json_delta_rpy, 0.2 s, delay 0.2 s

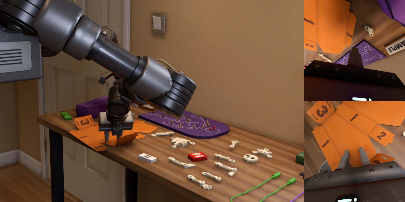R 450 -7 817, 25 55 -80, 91 -41 0, 30. L 647 139 868, 31 -24 -92, 83 54 14, 0. Base. Camera -294 -1142 1328, 60 75 -27, 79 -62 3

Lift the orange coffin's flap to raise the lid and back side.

{"left": {"position": {"x": 3.3, "y": 1.4, "z": -19.4}, "rotation": {"roll": -1.6, "pitch": 1.8, "yaw": -0.2}}}
